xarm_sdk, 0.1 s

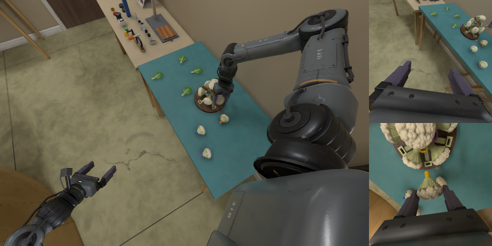R 254 -574 172, -9 12 -99, -74 -68 -1, 60. L 538 41 257, 20 -72 -66, -94 -33 7, 94. Base. Camera 190 -52 918, 21 -36 -91, -87 -50 0
right.set_servo_cartesian([254.4, -574.0, 172.3, -179.1, 8.5, -47.3])
right.set_gripper_position(546)
left.set_servo_cartesian([538.1, 40.6, 256.6, 174.0, -48.3, -66.2])
left.set_gripper_position(850)
base.move(0.0, 0.0, 0.0)

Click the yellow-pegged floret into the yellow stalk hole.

right.set_servo_cartesian([267.5, -589.3, 158.3, -179.8, 8.4, -48.1])
right.set_gripper_position(456)
left.set_servo_cartesian([538.0, 40.8, 256.5, 173.9, -48.3, -66.2])
